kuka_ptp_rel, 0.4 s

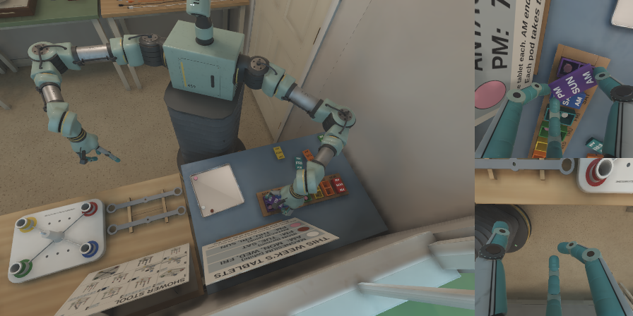R joints 97 65 -103 109 -120 99 -77, 443 -365 99, 0 0 -100, 1 -100 0, 62, tips 0 -85 146, 13 8 147, -14 8 147. L joints 78 73 -84 99 -122 95 -110, 458 451 75, 8 -6 -99, -29 -96 3, 54, tips 0 75 147, 14 -6 146, -14 -6 146. Torso joints 315. Base. Camera 759 251 959, -47 -4 -88, -22 97 7

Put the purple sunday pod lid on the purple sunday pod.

R: PTP_REL {A1 0.01, A2 0.03, A3 0.00, A4 0.07, A5 -0.02, A6 0.01, A7 0.04}
R: GRIP(61.1)
L: PTP_REL {A1 0.73, A2 -2.29, A3 -2.05, A4 1.09, A5 0.64, A6 -3.06, A7 -26.42}
L: GRIP(38.8)
